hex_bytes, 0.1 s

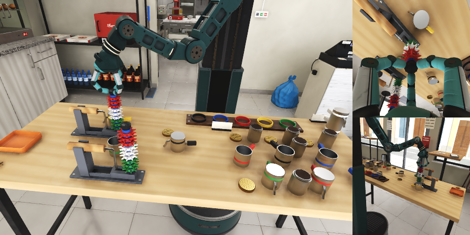R -232 323 717, 0 100 0, 98 0 21, 27, tips 0 -21 135, 19 11 135, -19 11 135. Base. Camera 521, 1 51 86, 100 -3 0

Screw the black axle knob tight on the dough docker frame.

7FA7FC80580080081CD828007F28067ED7F38078117F4807800800800
